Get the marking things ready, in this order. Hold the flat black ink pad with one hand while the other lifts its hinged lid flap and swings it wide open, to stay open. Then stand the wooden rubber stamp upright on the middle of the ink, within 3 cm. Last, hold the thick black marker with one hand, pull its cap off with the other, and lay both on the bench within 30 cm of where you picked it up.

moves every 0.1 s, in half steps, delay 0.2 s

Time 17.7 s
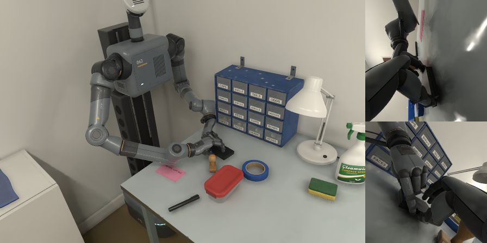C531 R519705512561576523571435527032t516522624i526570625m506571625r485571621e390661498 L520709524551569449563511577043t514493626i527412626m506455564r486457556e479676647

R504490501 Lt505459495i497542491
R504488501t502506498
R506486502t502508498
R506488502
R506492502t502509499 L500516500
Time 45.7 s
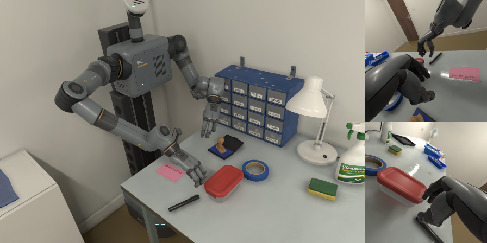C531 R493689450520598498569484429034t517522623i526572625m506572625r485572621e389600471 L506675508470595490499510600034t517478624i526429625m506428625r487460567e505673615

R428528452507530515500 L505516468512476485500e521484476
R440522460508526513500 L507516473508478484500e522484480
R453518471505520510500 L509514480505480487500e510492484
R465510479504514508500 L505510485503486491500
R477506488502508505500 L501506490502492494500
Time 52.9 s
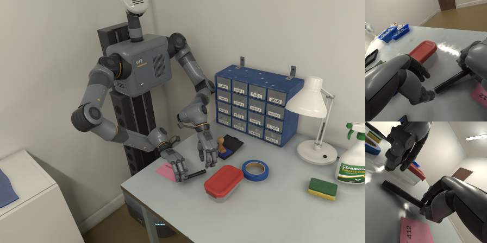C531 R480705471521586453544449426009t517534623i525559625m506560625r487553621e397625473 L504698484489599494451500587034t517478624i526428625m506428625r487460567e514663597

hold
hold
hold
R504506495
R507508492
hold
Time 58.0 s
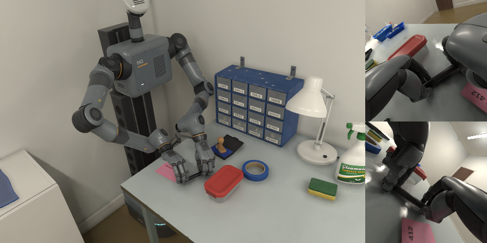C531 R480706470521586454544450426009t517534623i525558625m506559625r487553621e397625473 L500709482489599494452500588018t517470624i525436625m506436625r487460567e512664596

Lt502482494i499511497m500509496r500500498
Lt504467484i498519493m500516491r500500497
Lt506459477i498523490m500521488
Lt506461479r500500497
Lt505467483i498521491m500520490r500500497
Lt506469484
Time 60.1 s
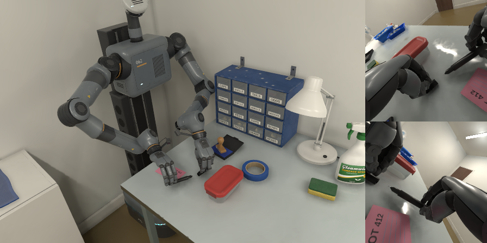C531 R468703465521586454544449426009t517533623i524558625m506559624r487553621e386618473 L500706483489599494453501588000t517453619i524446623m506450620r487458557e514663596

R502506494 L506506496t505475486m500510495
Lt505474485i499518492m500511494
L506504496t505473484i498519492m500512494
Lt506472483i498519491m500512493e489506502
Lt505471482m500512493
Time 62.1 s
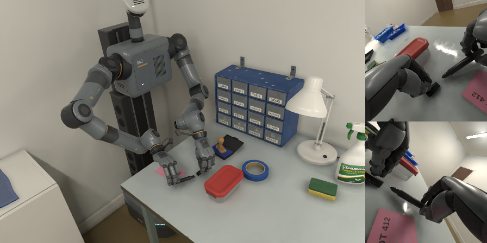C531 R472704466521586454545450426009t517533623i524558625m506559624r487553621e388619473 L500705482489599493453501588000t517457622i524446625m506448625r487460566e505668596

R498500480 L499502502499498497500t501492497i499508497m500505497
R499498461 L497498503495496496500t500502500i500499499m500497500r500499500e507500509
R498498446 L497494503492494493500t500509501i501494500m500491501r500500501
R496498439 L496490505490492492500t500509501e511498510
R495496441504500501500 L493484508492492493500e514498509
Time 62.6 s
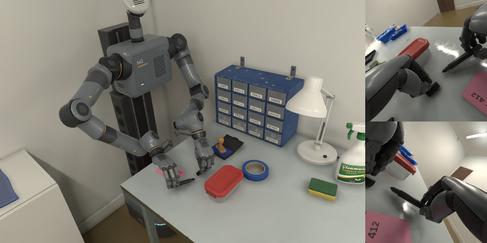C531 R471704460521586454544450426009t517533623i524558625m506559624r487553621e387618473 L500705482491599491451504587000t517457622i524446625m506449624r487459566e505668597

R498496446512500502500 L490478509492494493500t500505501i500496501m500496501e514498509
R498498457520500505500 L487474514494494494500t500509500i501492500m500491500e518496508
R499500466526502509500 L481468517495494496500t500513501i501488500m500487500e521492505
R500500470530502511500 L478466520495494496500i501489500m500489500e514496507
R499502472532500511500 L478466520496496494500
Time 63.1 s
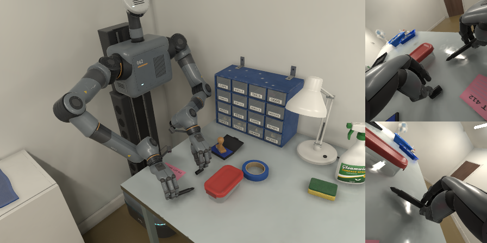C531 R470704446518591464546459421009t517533623i524558625m506559624r487553621e384612473 L497700485499599483446513583016t517470623i525437625m506437625r487460567e509668600

R499504472532500511500 L480466521496496494500
R500506470530502511500 L478466520495496496500
R501508473529502508500 L479470518495496496500
R502510477525500507500 L482474515497496497500
R501510485517500506500 L490482509
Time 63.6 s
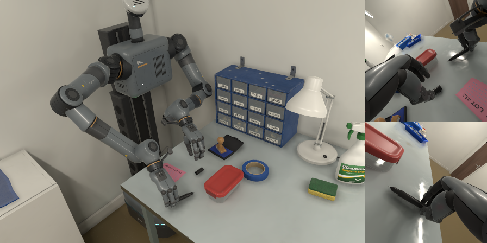C531 R470705439508599492547489413009t517533623i524558625m506559624r487553621e383605473 L492690490504598478443520580034t517478624i526428625m506428625r487460567e510668602

R500510494e516496497 L496490505
R501510498
R500508500500500500500
hold
hold
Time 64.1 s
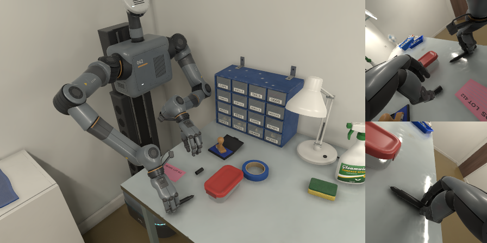C531 R470708436505600502548500412009t517533623i524558625m506559624r487553621e387603472 L490687492505597477442521579034t517478624i526428625m506428625r487460567e509668603

Rt504522492i499486494m500491496
Rt499500500i500499500m500499500 L500500500
Rt500499500i500501500m500501500r500501500
Rt500499500i500502500m500502500r500502500
Rt500499500i500502500m500502500r500503500
Ri500502500m500503500r500504500
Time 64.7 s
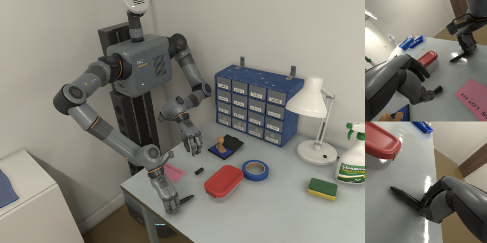C531 R470708436505600502548500412012t516531624i525559625m506560625r487553621e387603472 L490687492505597478442521579034t517478624i526428625m506428625r487460567e509668603

Rt501493500i501509500m500509500r499509499
Rt501492500i501508500m500511500r499514500
Rt500495500m500510500r499510500
Rt500499500m500507500r499506500
R500496500r500502500
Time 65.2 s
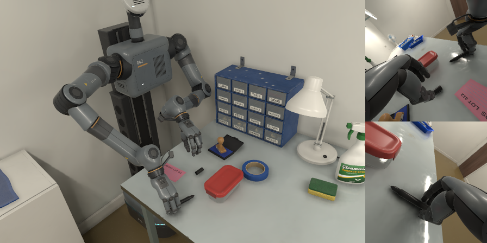C531 R470708437505600502548500412028t517524624i525568625m506569624r486565621e387603472 L490687492505597478442521579034t517478624i526428625m506428625r487460567e509668603

R500488500
R498476499m500497500r500501500
R496464501m500495500
R490450499498500499500t500498500i500502500m500497500r500502500
R482436496496498499500r500502500
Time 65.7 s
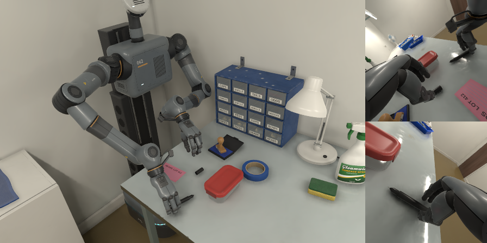C531 R470706437505600502548500412031t517524624i526569625m506574624r485569621e386602472 L490687492505597478442521579034t517478624i526428625m506428625r487460567e509668603

R477430494495496496500
R477434494495496496500
R480446495496496499500
R484460497496496499500
R491476497
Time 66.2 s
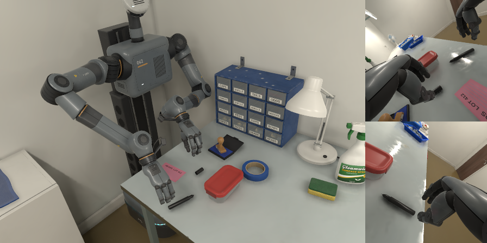C531 R465689435507600499549495413032t517522624i526571625m506571624r485571621e376593476 L490687492505597478442521579034t517478624i526428625m506428625r487460567e509668603

R496490499
hold
hold
hold
hold
R499498502
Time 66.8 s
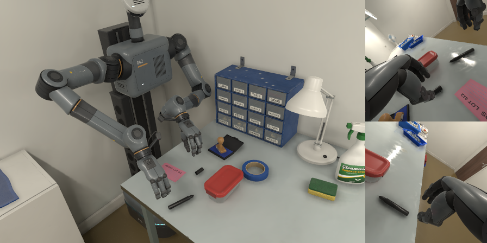C531 R463683435508600497551494414032t517522624i526571625m506571624r485571621e372590479 L490687492505597478442521579034t517478624i526428625m506428625r487460567e509668603

R497496503
R497496503
hold
hold
hold
hold
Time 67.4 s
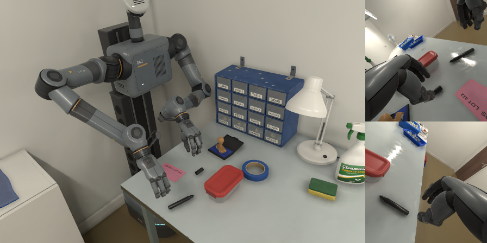C531 R462683435508600497551494414032t517522624i526571625m506571624r485571621e371590479 L490687492505597478442521579034t517478624i526428625m506428625r487460567e509668603

hold
hold
hold
hold
hold
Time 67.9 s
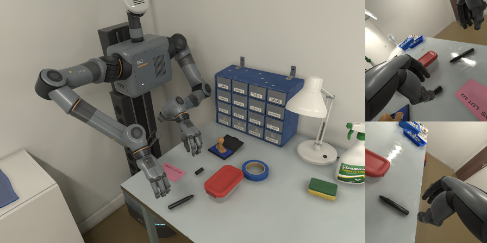C531 R462683435508600497551494414032t517522624i526571625m506571624r485571621e371590479 L490687492505597478442521579034t517478624i526428625m506428625r487460567e509668603

done
